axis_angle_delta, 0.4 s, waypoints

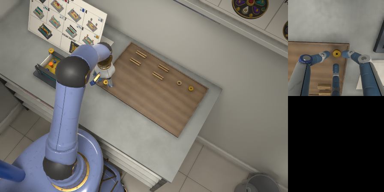R 495 133 899, 0 1 -100, 49 87 1, 37, tips 0 -27 147, 23 13 147, -23 13 147. Base. Camera 39 -266 2079, 38 15 -91, 53 -85 7

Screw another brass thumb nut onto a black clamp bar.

position: 0.1 0.1 -1.5; rotation: -0.02 -0.07 1.00 0.9; gripper: 2.9; thumb: 0.0 0.4 -0.1; index: -0.6 -0.3 -0.2; middle: 0.5 -0.3 -0.2
base: 0.0 0.0 0.0
